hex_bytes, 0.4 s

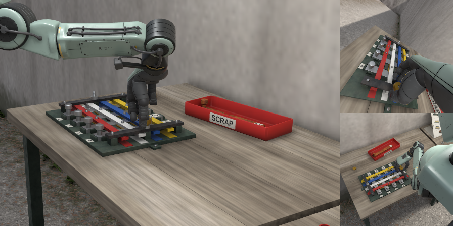R -73 445 1377, 0 100 0, -28 0 96, 42, tips 20 26 149, 30 85 150, 8 90 151, -13 48 80. Base. Camera 501, 0 30 95, 100 -1 0

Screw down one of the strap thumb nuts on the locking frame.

75580E815800800800A64800800800800800800800800800800800800800800800
